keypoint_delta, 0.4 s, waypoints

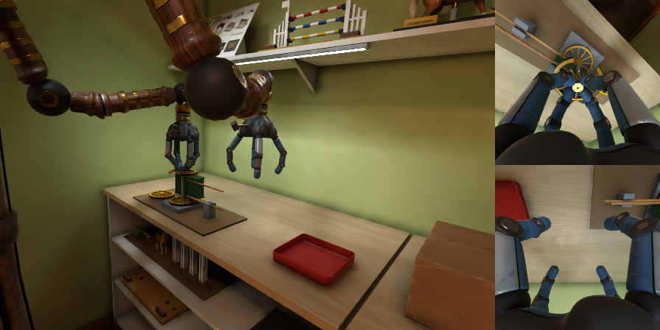R 37 182 887, 0 100 0, -4 0 100, 131, tips 0 -76 179, 75 0 179, 0 75 179, -75 0 179. L -247 221 1038, 0 100 0, -78 0 -63, 16, tips 0 18 178, 17 0 177, 0 -18 177, -19 0 178. Base. Camera 1185, 1 19 98, 100 -5 0

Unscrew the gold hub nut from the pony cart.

R500500500500500496500500505t500500500i500500500m500500500r500500500 L499500500528499501475499498t500490495i488500493m499513493r514501492 B500500500
